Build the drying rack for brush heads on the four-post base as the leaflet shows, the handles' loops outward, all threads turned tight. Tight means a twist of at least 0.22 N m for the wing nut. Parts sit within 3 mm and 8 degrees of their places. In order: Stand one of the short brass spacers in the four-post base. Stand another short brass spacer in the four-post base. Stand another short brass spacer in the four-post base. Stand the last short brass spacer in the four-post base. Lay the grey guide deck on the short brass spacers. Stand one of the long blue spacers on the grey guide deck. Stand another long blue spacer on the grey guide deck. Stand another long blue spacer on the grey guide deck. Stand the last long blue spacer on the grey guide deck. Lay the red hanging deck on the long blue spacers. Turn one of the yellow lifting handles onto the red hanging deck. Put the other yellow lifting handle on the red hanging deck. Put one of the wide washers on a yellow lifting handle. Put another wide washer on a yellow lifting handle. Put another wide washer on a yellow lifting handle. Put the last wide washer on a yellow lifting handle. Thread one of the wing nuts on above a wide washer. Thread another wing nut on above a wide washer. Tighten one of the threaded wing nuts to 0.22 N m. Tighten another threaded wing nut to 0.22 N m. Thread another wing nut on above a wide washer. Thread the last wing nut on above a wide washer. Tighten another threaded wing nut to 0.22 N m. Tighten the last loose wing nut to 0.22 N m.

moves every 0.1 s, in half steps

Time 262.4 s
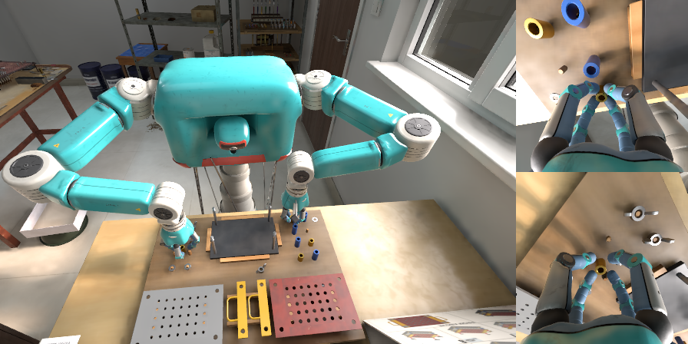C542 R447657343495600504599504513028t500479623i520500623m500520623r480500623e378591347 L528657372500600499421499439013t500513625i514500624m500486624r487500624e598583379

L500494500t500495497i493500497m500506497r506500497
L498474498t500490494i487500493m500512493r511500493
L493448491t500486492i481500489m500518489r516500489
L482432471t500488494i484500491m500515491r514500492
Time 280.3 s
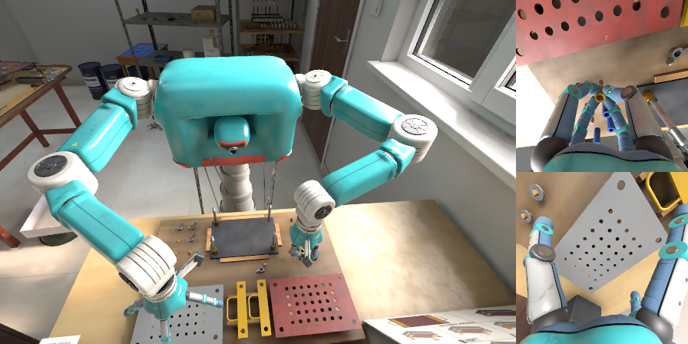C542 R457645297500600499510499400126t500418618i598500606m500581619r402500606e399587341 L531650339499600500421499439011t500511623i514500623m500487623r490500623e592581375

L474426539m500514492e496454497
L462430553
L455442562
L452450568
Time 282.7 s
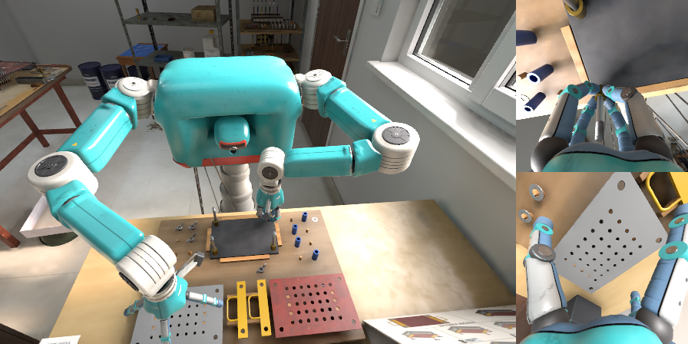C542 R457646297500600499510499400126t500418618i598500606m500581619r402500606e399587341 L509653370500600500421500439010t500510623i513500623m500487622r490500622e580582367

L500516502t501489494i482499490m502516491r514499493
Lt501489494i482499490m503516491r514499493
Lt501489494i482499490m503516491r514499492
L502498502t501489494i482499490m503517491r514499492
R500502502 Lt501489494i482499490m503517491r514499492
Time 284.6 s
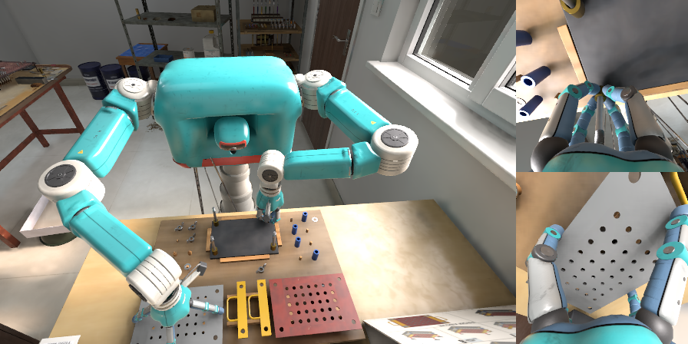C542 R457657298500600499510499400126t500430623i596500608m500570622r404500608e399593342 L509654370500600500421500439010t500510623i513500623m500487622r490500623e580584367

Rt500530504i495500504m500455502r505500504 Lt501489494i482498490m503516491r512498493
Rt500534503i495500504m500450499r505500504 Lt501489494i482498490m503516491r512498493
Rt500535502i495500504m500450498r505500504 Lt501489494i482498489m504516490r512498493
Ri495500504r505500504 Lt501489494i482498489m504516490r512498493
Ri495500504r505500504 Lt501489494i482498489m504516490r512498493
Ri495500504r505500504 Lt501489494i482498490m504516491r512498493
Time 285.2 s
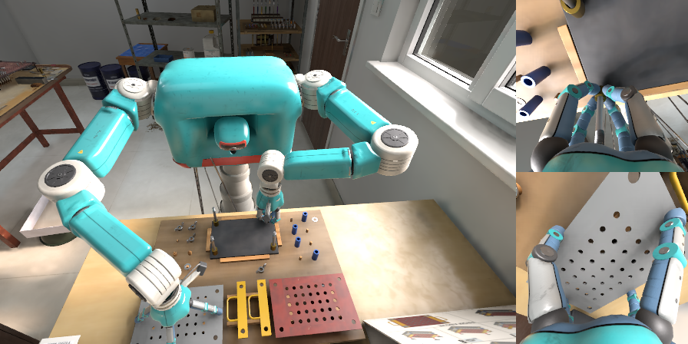C542 R457657298500600499510499400124t500431623i593500612m500568623r408500612e399593342 L509654370500600500421500439010t500510623i513500623m500487622r490500623e580584367

Lt501489494i482498490m504516491r512498493
Ri504500496r495500496 Lt501489494i482498490m504516491r512498494
Ri508500492r491500491 Lt501489494i482498490m504516491r512498494
Ri510500490r490500491 Lt501490494i482498490m504516491r512498494
Lt501490494i482498490m504516491r512498493
Ri501500499r498500498 Lt501489494i482498490m504517491r512498493
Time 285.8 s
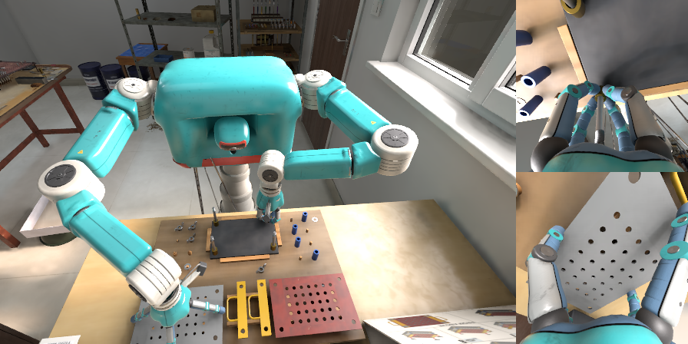C542 R457657298500600499510500400124t500432623i601500604m500568623r400500605e399593342 L509654370500600500421500439010t500511623i513500623m500487622r489500623e580584367

Ri498500503r502500502 Lt501489495i482498490m504517491r512498494
Lt501489495i482498490m504517491r512498494
Lt501489494i482498490m504517490r512498494
Lt501489494i482498490m504517490r512498493
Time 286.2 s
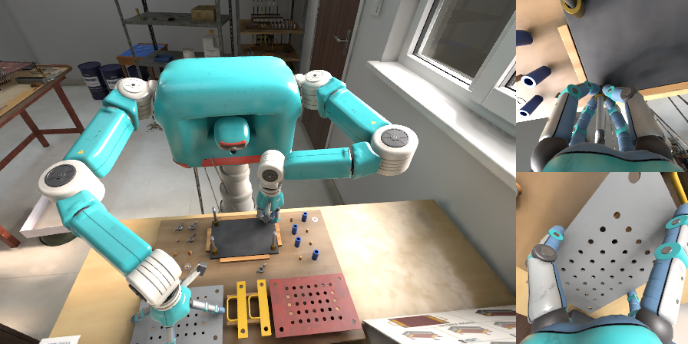C542 R457657298500600500510500400124t500432623i598500607m500568623r402500606e399593342 L509654370500600500421500439010t500510624i513500623m500487622r489500623e580584367

Lt501489494i482498490m504517491r512498494
Lt501489494i482498490m504516491r512498494
Lt501489494i482498490m504516491r512498494
Lt501489494i482498490m504517490r512498494
R500492502 Lt501492496i486499493m503513493r509498495
R501470504 Lt500497499i495499498m501505498r503499499
R505442509 Lt500501500i501500500m500499500r499500500
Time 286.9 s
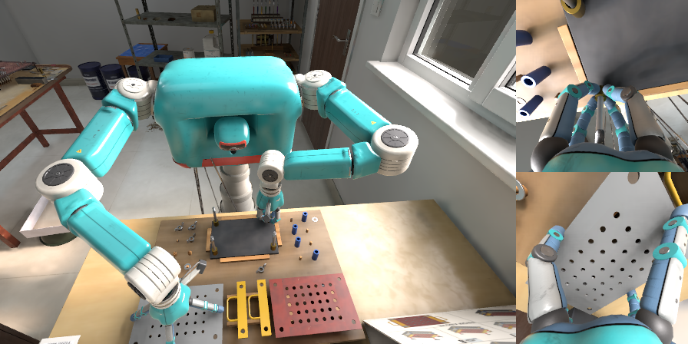C542 R457653298500600500510500400124t500432623i597500608m500568623r402500607e399592342 L509654370500600500421500439011t500511624i514500623m500486623r489500623e580584367

R516422529e491458495 L500496502t500502500i502500500m500498500r498500500
R529418549500502500500e495458495 L500492502t500503500i503500500m500497500r497500500
R539430566e498470498 L500470502t500504500i504500500m500496500r496500500
R544444577e507476497 L500442502t500509499i507500499m500493500r492500500
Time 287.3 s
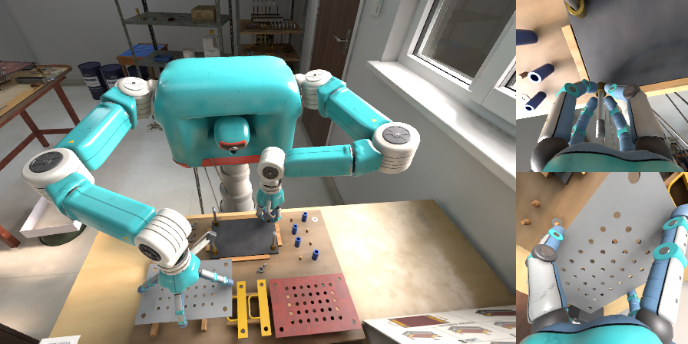C542 R464638309500600499509499400124t500432623i597500608m500568623r402500607e398585341 L509650370500600500421500439019t500515624i518500623m500483623r486500623e580582367

R547456583 L498418502t500507499i505500500m500495500
R550466586 L504408503i502500500m500497500
R552472586 L530428504t500501500
R554478589 L558460506
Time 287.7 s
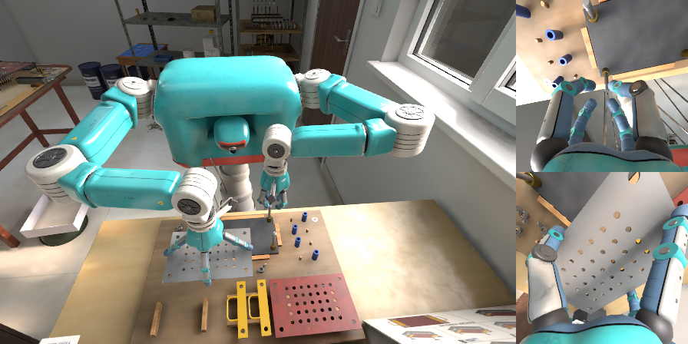C542 R475632327500600499509499400124t500432623i597500608m500568623r402500607e402582340 L513634371500600500421500439029t500521623i521500623m500479623r480500623e584571369

R554484589 L576498509
R554490589 L583526510
R552498588500500500500 L585540510
R549504584 L581544510
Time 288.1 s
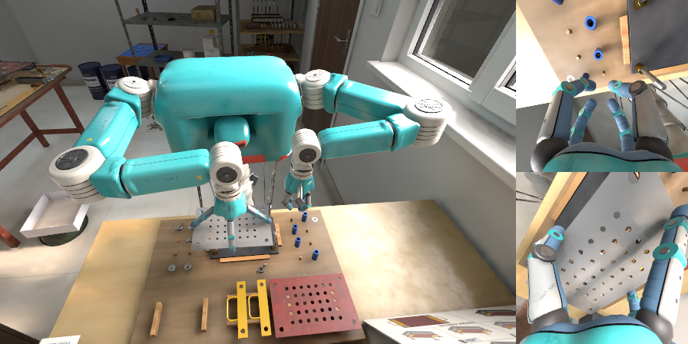C542 R486631347500600499509499400124t500432623i597500608m500568623r402500607e412582340 L531640372499600500421499439028t500521623i521500623m500479623r479500623e600572382

R539514566 L561542509
R526522544e532510505 L538536505e526510530
R511516522 L516520502
hold
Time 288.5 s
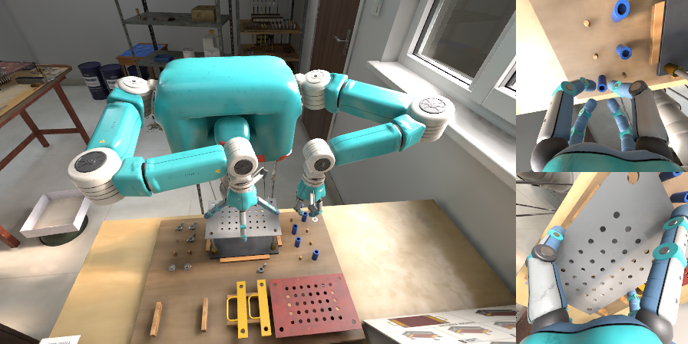C542 R491635355500600499509499400124t500432623i597500608m500568623r402500607e420584341 L539647373499600500421500439028t500521623i521500623m500479623r479500623e607575389

L500498502
hold
R500498502 L500500502
R498506502 L500512502
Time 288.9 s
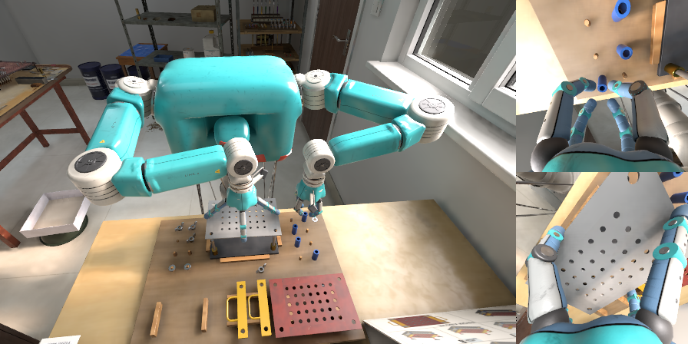C542 R491635355501600500509500400124t500432623i597500608m500568623r402500607e420584341 L539648373500600500421500439028t500521623i521500623m500479623r479500623e607575389

R497512504500498500500 L500524502
R497512504 L500528502
R499510504 L500524502
R500512502 L500514502
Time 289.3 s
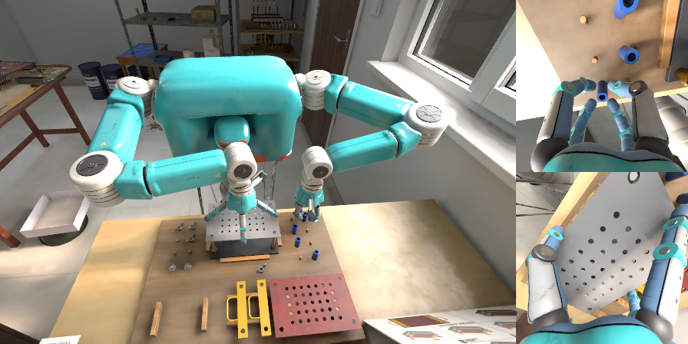C542 R491639355500600500510500400124t500432623i597500608m500568623r402500607e419586341 L539654373500600500421500439028t500521623i521500623m500479623r479500623e607579389

R498512502
R498512502
R498512500
R500506500
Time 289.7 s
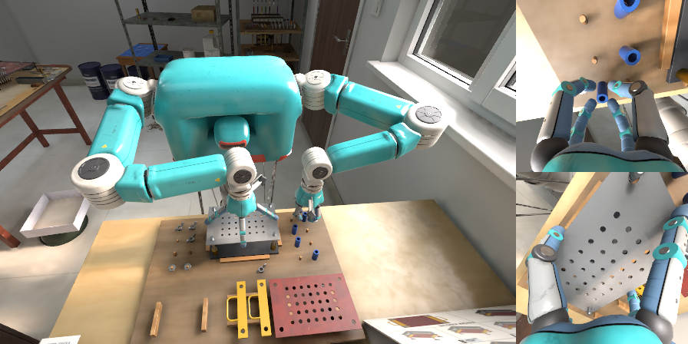C542 R491642355501600500510500400124t500431623i597500608m500568623r402500607e419588341 L539654373500600500421500439028t500521623i521500623m500479623r479500623e607580389

R502500500
hold
R502500502
R501500504
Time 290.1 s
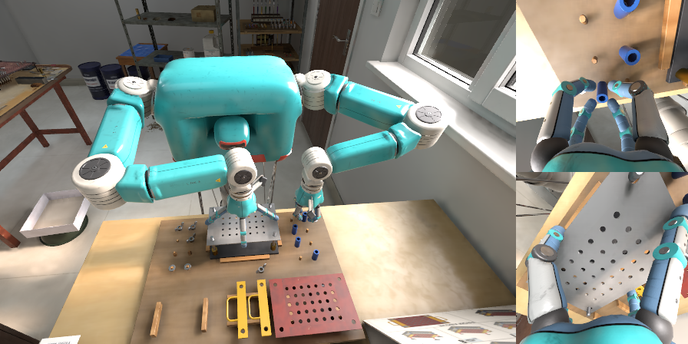C542 R491642355500600500510500400124t500431623i597500608m500568623r402500607e419588341 L538654373499600500421500439028t500521623i521500623m500479623r479500623e607580389

R499500504
R497496504
R496498501
R498504500
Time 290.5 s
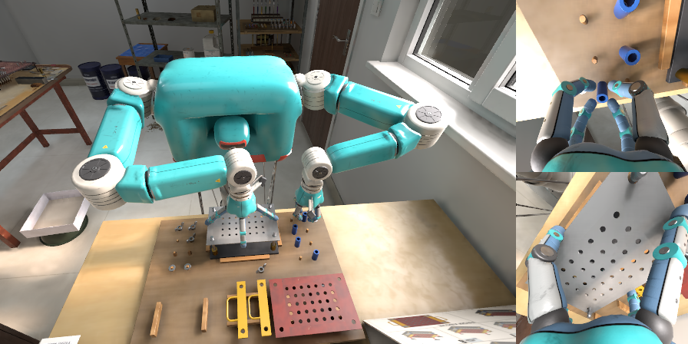C542 R491643355501600500510500400124t500431623i597500608m500568623r402500607e419589341 L538654373499600500421500439028t500521623i521500623m500479623r479500623e607579389

R500516500
R500530502
R500542502
R502538500
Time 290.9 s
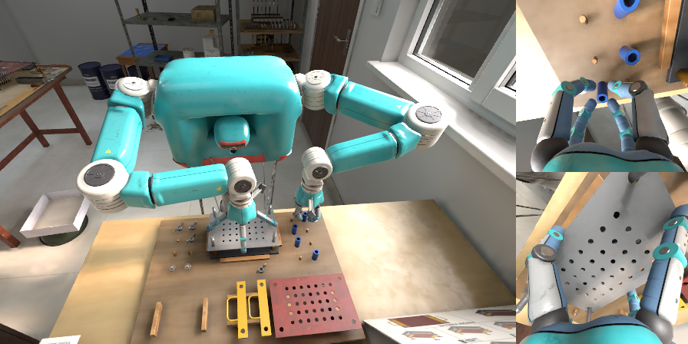C542 R491651355500600500510500400124t500431623i597500608m500568623r402500607e419593342 L538654373500600500421500439028t500521623i521500623m500479623r479500623e607579389

R500526502
R500510502
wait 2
R500496502
Rt500516504i500500499m500478504
Rt500487495m500512496
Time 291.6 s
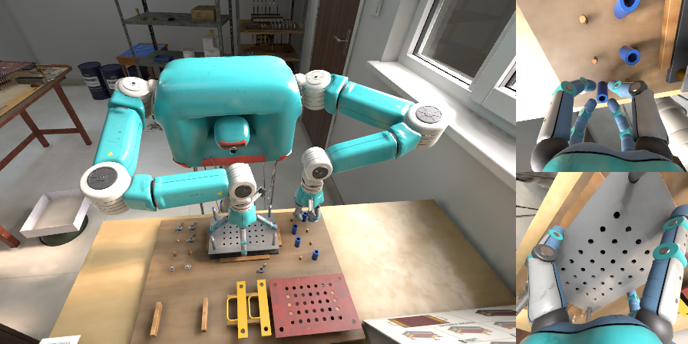C542 R491653355500600500510500400124t500431623i597500608m500569623r402500607e419595343 L539654373500600500421500439028t500521623i521500623m500479623r479500623e607579389

Rt500485493m500515493
Rt500483491m500515493
R500498502t500489494i504500496m500512494
Rt500497499i505500495m500503499
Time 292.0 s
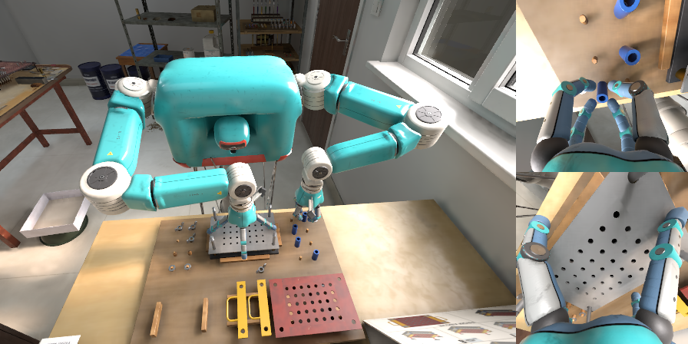C542 R491653355500600500510500400126t500414615i594500610m500583617r402500607e419595343 L538654373500600500421500439028t500521623i521500623m500479623r479500623e607579389

Rt500502502
Rt500504503i505500495m500497502r500500499
Ri505500495
Ri505500495
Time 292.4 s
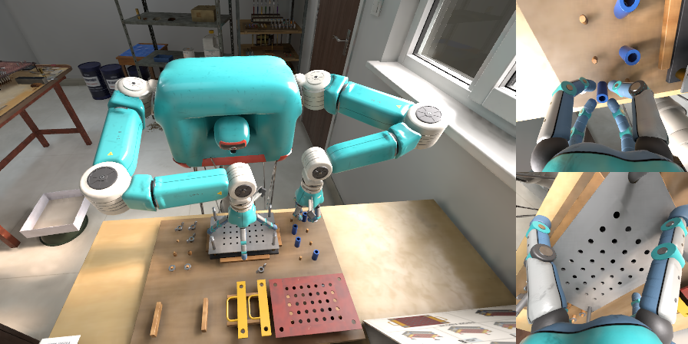C542 R491653355500600500510500400126t500416617i597500608m500583618r403500607e419595343 L538654373499600500421500439028t500521623i521500623m500479623r479500623e607580389

Rr499500499
hold
hold
R500470502
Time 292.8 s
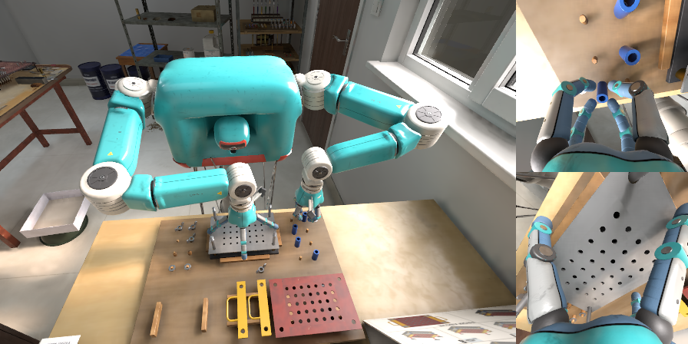C542 R491653355500600500510500400126t500417618i599500606m500582618r403500607e419595343 L538654373499600500421500439028t500521623i521500623m500479623r479500623e607579389

R500440500
R500420500
R496412501
R474420500e477450491
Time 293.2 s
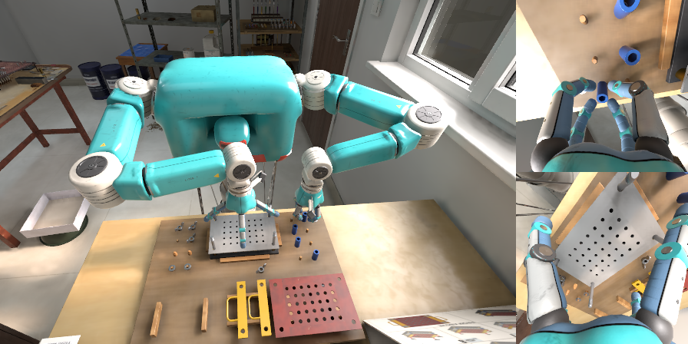C542 R490636355501600500510500400126t500417618i599500606m500582618r403500607e419587341 L539654373499600500421500439028t500521623i521500623m500479623r479500623e607579389

R450438499
R428468496500502500500
R418490494
R426502496
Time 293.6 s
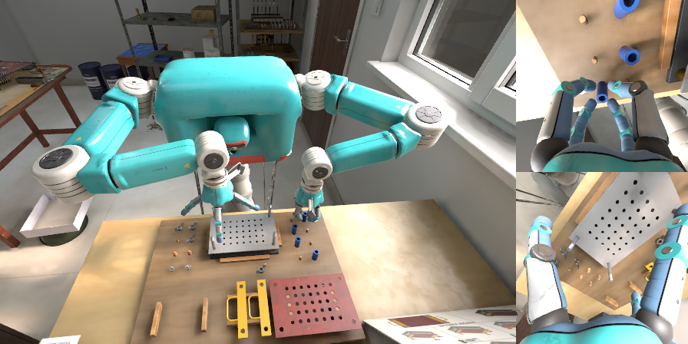C542 R474631354501600499509499400126t500417618i599500606m500582618r403500607e405582340 L538654373499600500421500439028t500521623i521500623m500479623r479500623e607580389

R446502498500502502500
R474500500
R492500501
hold
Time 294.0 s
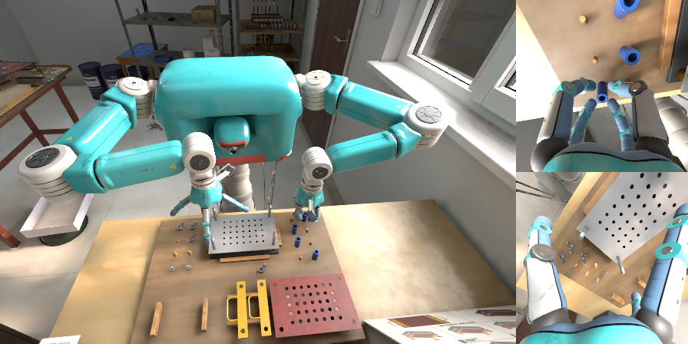C542 R469631353500600499508499400126t500417618i599500606m500582618r403500607e398582341 L539654373499600500421500439028t500521623i521500623m500479623r479500623e607580389

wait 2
Rt500502501i498500502m500498501r502500502
Rt500505503i489500509m500495503r510500509
Rt500508504i483500513m500492504r519500514
Rt500508504i478500514m500492504r522500514
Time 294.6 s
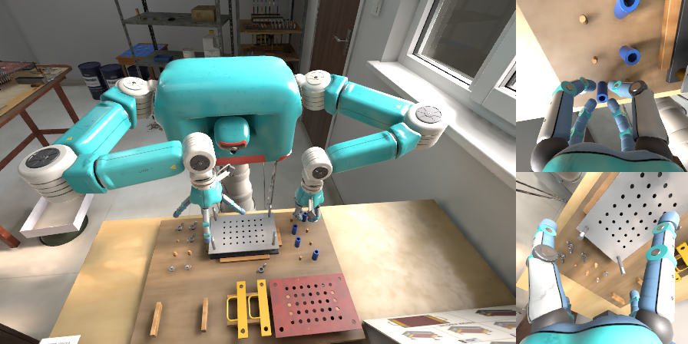C542 R469631353500600499508499400126t500423621i586500617m500577621r413500616e398582341 L538654373500600500421500439028t500521623i521500623m500479623r479500623e607580389

Ri484500509r518500510
Ri492500504
Ri498500500
Ri502500498
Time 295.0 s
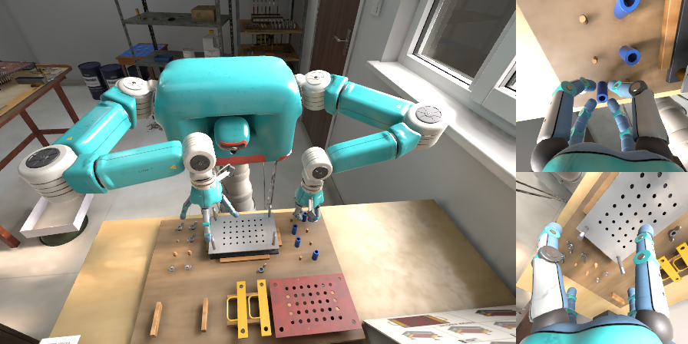C542 R469631353500600499508499400126t500427623i570500626m500573623r427500623e398582341 L538654373499600500421500439028t500521623i521500623m500479623r479500623e607580389

Rt500505500i498500497m500495500r505500500
R494498501t500512500i491500497m500487500r512500500
R486496500502500498500t500512500m500487500r511500500
R480496499t500510500i494500498m500488500r511500500
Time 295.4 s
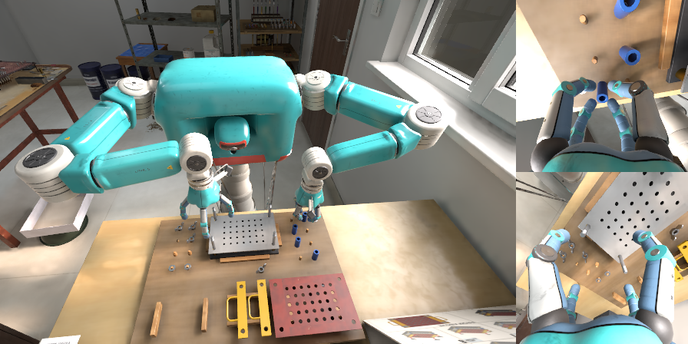C542 R467631353501600500508500400109t500439623i560500624m500561623r438500624e396582341 L538654373499600500421500439028t500521623i521500623m500479623r479500623e607580389

R476498501t500507500i491500499m500488500r510500500
R472498500t500506500i489500500m500488500r511500500
R468498499500502502500t500505500i489500500m500488500r510500500
R466500499t500506500i489500500m500488500r511500500
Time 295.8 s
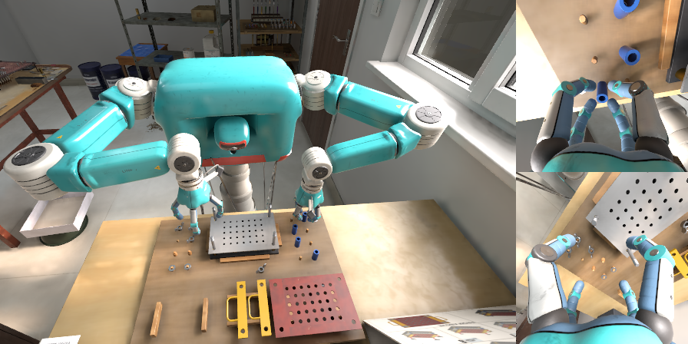C542 R461631352500600500507500400089t500446623i550500623m500548623r450500624e390582342 L538654373499600500421500439028t500521623i521500623m500479623r479500623e607580389

R464500499t500507500i489500500m500488500r511500500
R462502499t500508500i488500500m500488500r511500500
R464506499t500508500i488500500m500488500r512500500
R474514498t500508500i488500500m500488500r512500500
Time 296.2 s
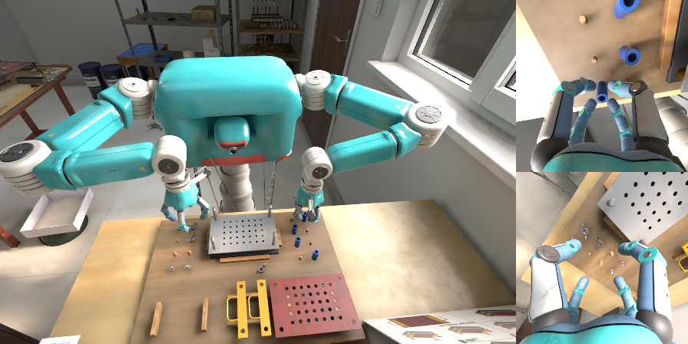C542 R453633352500600500507500400066t500455623i537500624m500534623r462500624e381582345 L538654373499600500421500439028t500521623i521500623m500479623r479500623e607580389

R482522499500502500500t500510500i487500500m500488500r513500500
R490530501t500512500i487500500m500488500r513500500
R496532501t500512500i487500500m500489500r513500500
R500534502t500513500i494500500m500495500r507500500
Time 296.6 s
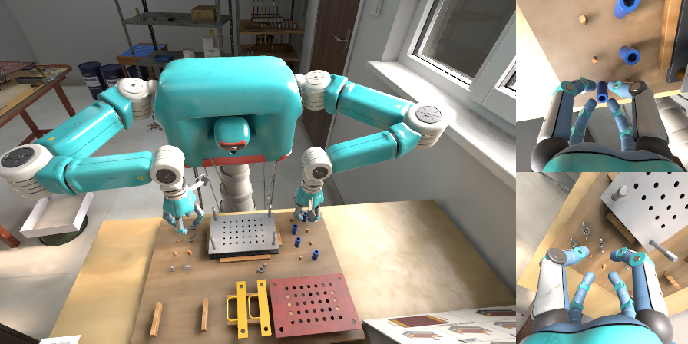C542 R451640352500600500506500400040t500469624i523500624m500522623r477500624e379586346 L538654373500600500421500439028t500521623i521500623m500479623r479500623e607580389

R502532502t500513499i494500499m500496499r506500499
R500528502t500505499i495500498m500495498r506500498
R500522500t500509496i482500492m500483493r518500492
R500518502t500503500i499500500m500499500r501500500
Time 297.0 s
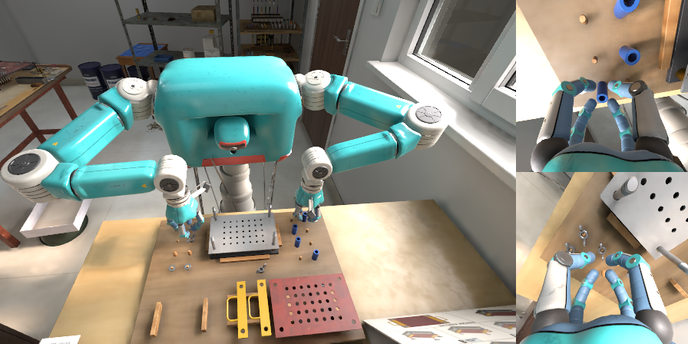C542 R451646351500600500506500400020t500479621i513500620m500512620r488500620e379590347 L538654373500600500421500439028t500521623i521500623m500479623r479500623e607580389

R500514502t500508497i491500496m500492496r509500496
R500506502t500498502i507500503m500508503r492500503
Rt500501500i500500501m500500501r501500500
Rt500504498i493500497m500493497r507500497
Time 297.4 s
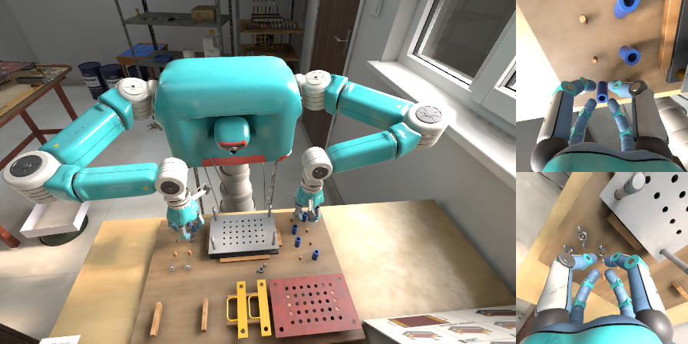C542 R451648352500600500506500400020t500481622i514500621m500514621r486500621e379592347 L538654373500600500421500439028t500521623i521500623m500479623r479500623e607580389

Rt500499501i502500501m500501501r498500501
R500502500t500499502i506500502m500506502r494500502
R500520500
R500538502498500498500
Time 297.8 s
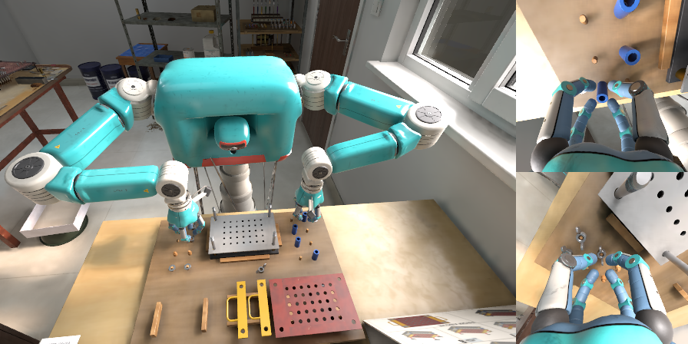C542 R451651351500600500506500400023t500481623i517500623m500517623r483500622e379593347 L539654373499600500421500439028t500521623i521500623m500479623r479500623e607580389

R497542504
R498536502500500500500
R500520500
hold
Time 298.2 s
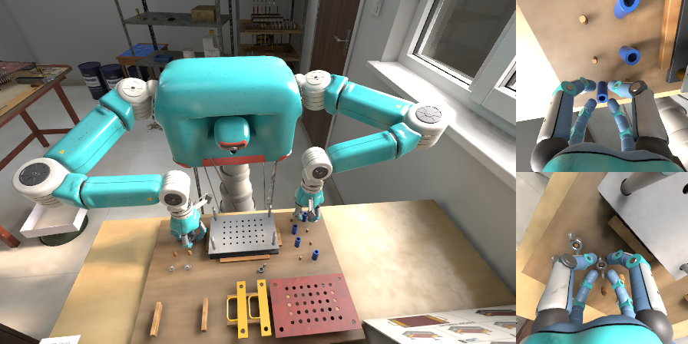C542 R451658351500600499506499400024t500481623i518500623m500519623r482500623e378598348 L538654373499600500421500439028t500521623i521500623m500479623r479500623e607580389

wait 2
Rt500506499i496500500m500496500r504500500 Lt500495500i495500500m500504501r505500500
R500498502
Rt500505500i495500500m500495500 Lt500494500i495500500m500504500r505500500
Rt500504500i495500500m500495500r504500500 Lt500494500i495500500m500506500r506500500
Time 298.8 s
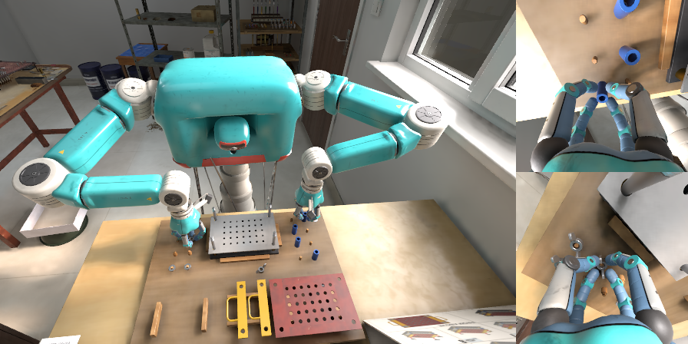C542 R451658352501600500506499400016t500487623i515500623m500515623r485500623e378598348 L538654373500600500421500439020t500516623i517500623m500482623r483500623e607580389

Rt500504500i495500500m500495500r504500500 Lt500495500i495500500m500506500r505500500
Rt500501500i495500500m500495500r504500500 Lt500494500i495500500r506500500
Rt500499500i500500499m500500499r505500500 Lt500500499m500506500r506500500
Rt500503499i496500498m500495498r503500499 Lt500496498i495500497m500505497r505500497
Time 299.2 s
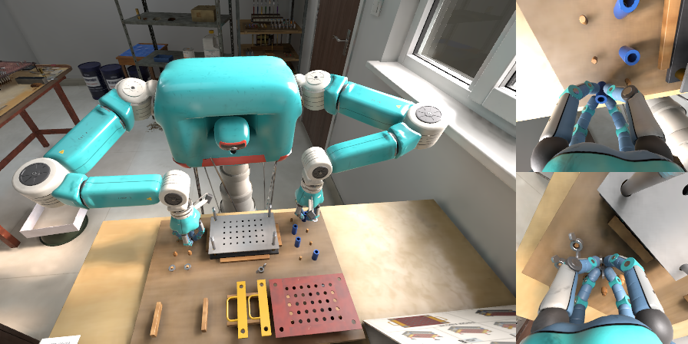C542 R451658352501600499506499400012t500487624i513500624m500513624r488500623e378598348 L538654373499600500421499439013t500513624i514500624m500486624r487500624e607580389

Rt500508497i491500495m500491495r508500496 Lt500492495i488500493m500512493r511500493
Lt500487493i483500489m500516489r516500489
R496486499500496500500t500506497i491500496 L496482499i483500490m500517490r516500490
R490466499500490500500t500505497i493500497m500492496r506500497 L490454497i484500491m500515491
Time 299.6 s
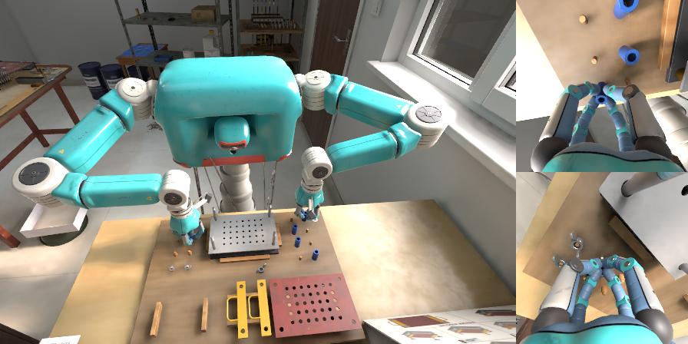C542 R451657352501600500507500400003t500493622i510500622m500509622r491500622e378597348 L538653373499600500421500439010t500512623i512500623m500488623r489500623e607579388

R469456492500476500500t500504498i491500496m500492496r507500496 L471436488
R436468483500460500500t500505497i490500495m500491495r508500495 L443432476
R418492478500452500500i489500494m500489495r509500495 L420440464e431470434
R422512479500454500500t500506496i487500493m500488494r511500494e432474539 L409452459
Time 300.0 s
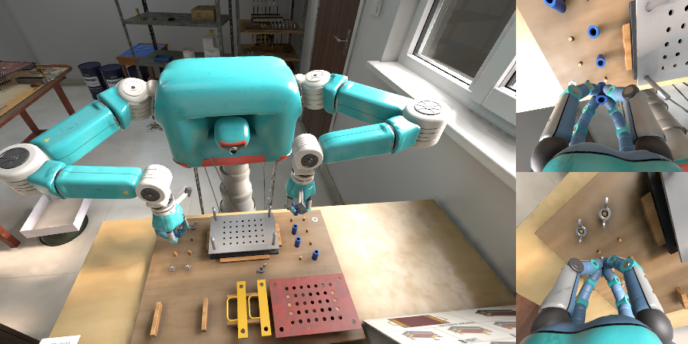C542 R439651348501600499533499406003t500493622i510500622m500509622r491500622e367590353 L527639368500600500421500439010t500512623i512500623m500488623r489500623e598572380

R446520484500466500500t500507496i486500492m500487493r512500493 L407460456
R473526492500482500500t500508495i485500491m500486491r513500492 L405464456
R492524499 L405470456
R500510502 L404472454
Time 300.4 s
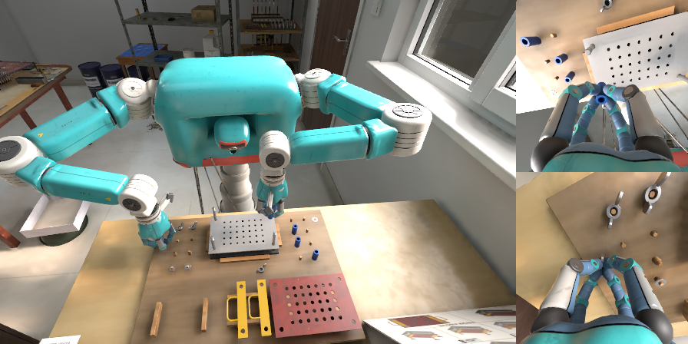C542 R432657346501600500548499412003t500492622i509500622m500509622r491500622e361589357 L506632358500600500421500439010t500512623i512500623m500488623r489500623e578569367

L405474456
L403476456
L403480456
L403482456
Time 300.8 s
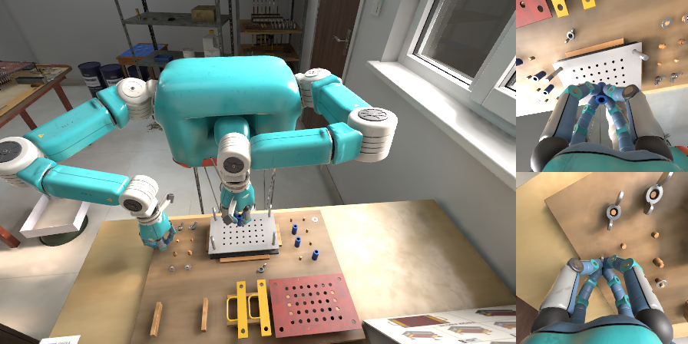C542 R432657346501600499548499412003t500492622i509500622m500509622r491500622e361589357 L485627348500600500421500439010t500512623i512500623m500488623r489500623e557568360

L413488461
L432498470
L458502480
L485500492
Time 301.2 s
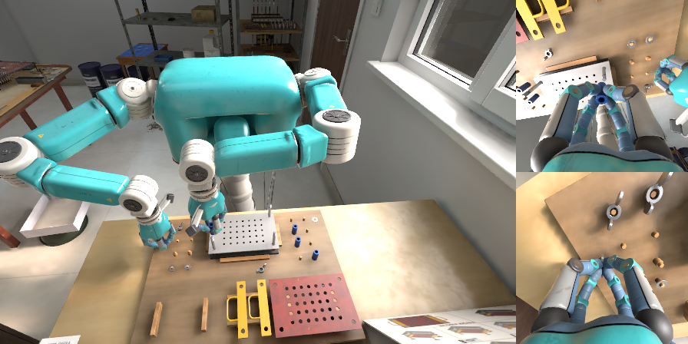C542 R432657346501600499548499412003t500492622i509500622m500509622r491500622e361589357 L470627342500600500421500439010t500512623i512500623m500488623r489500623e541569360

hold
hold
Li484501491m500515492r516501491
Rt500506496i487500492m500488492r511500493 L498504502t500488493i484501491r516501491
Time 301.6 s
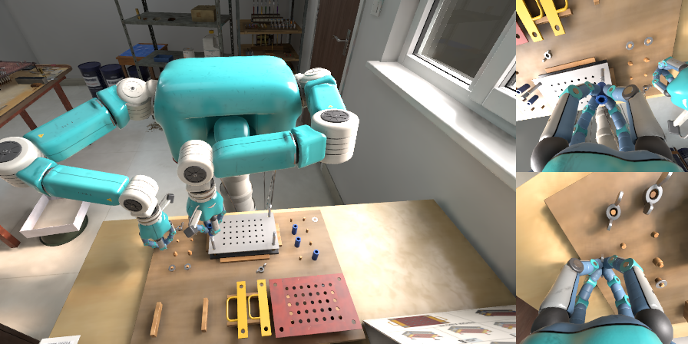C542 R432657346501600499548499412003t500492622i509500622m500509622r491500622e361589357 L470627341500600500421500439010t500512623i512500623m500488623r489500623e540569360

Rt500499499i497500496m500497497r502500497 L498516502i484501491r516501491
Rt500490501i507500500m500508500r492500500 L498524502i484501491r516501491
R500496500t500487502i511500501m500512501r488500502 L498526502i484502492r516502491
Rt500486502i513500502m500513502r487500502 L500536502t500488494i484502492r516502491
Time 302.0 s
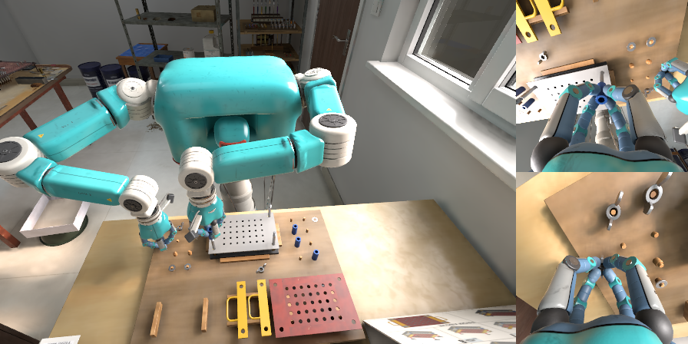C542 R432657346501600500548499412015t500485622i513500622m500513622r486500621e361589357 L469632341500600500421500439010t500511623i512500623m500488623r489500623e540572360

R500494502t500493501i508500502m500508502r492500502 L500554502i484502491r516502491
R500484502t500498501m500503501r497500501 L500560502i484502491r516502491
R500464502t500501500 L500548500i484502491r516502491
R495442503 L500528502i484502491r516502491
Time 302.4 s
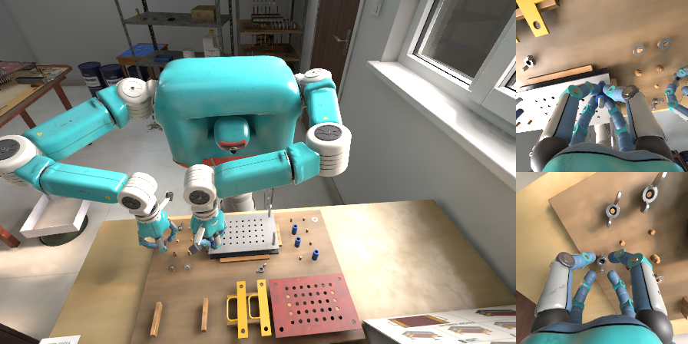C542 R432653346501600499548499412029t500479624i521500624m500521623r479500623e360587357 L469644341500600500421500439010t500511623i512500623m500488623r489500623e539578359

R490422503i499500500 L500510502i484502491r516502491
R479414505 Li484502491r516502491
R467416507 Lt500488493i484502491r516502491
R460432509 Li484502491r515502491
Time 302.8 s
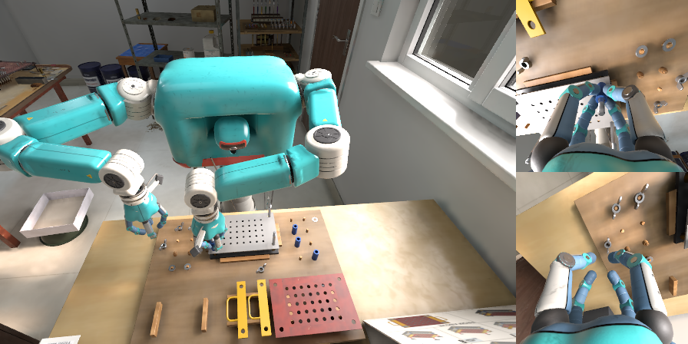C542 R427636346501600499548499412028t500479623i521500624m500521623r479500623e355577360 L469645341500600500421500439010t500511623i512500623m500488623r489500623e539579360

R463448507 Li484502491r515502491
R475468505 Li484502491r516502491
R490486503 Li484502491r515502492
R498496502 Li484502491r515502492
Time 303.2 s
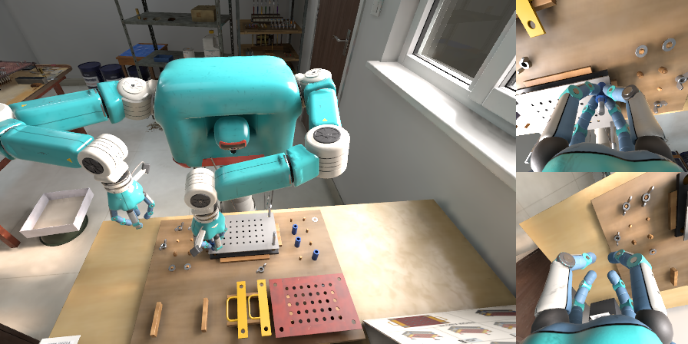C542 R421629347501600499548499412028t500479623i521500624m500521623r479500623e351571365 L469645341500600500421500439010t500511623i512500623m500488623r489500623e539579360

Li484502491r515502492
Li484502491m501515492r516502491
Li484502491m501515492r516502491
Lt500491495i488502493m500512494r512502493
Lt500497498i496501498m500504498r504501498
L500496502t500501500i501500500m500499500r499500500
